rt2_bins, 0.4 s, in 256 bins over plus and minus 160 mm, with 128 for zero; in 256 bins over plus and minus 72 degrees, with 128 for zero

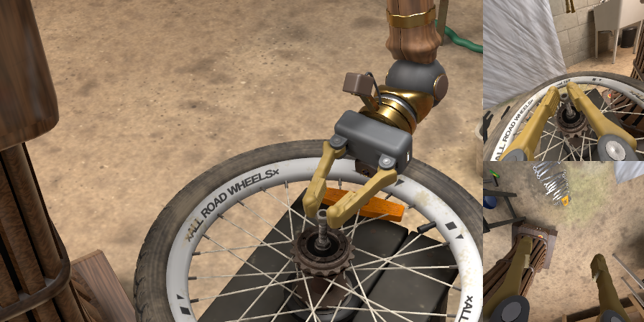R 475 -239 823, 0 0 -100, 0 -100 0, 100. L 323 379 672, 41 -89 -17, -91 -42 0, 13. Camera 826 40 1318, -66 32 -69, 48 87 -6

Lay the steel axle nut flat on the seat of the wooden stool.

0 128 128 128 128 128 128 0 129 130 129 128 128 128 255
